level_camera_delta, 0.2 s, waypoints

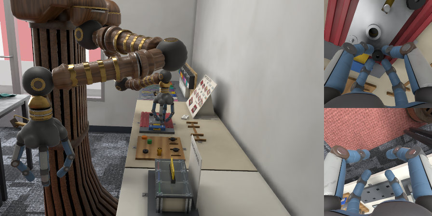R -326 446 728, 0 100 0, 93 0 37, 60, tips 0 -40 179, 40 0 179, 0 40 179, -40 0 179. L 36 584 1688, 0 100 0, 22 0 98, 32, tips 0 26 179, 27 0 179, 0 -26 179, -26 0 179. Base. Camera 644, 2 29 96, 100 -5 0

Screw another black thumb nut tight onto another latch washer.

R500500500500500500499t500500500i500500501m500500501r500500501 L500501500500504500490t500495500i494500500m500506500r506500500 B500500500
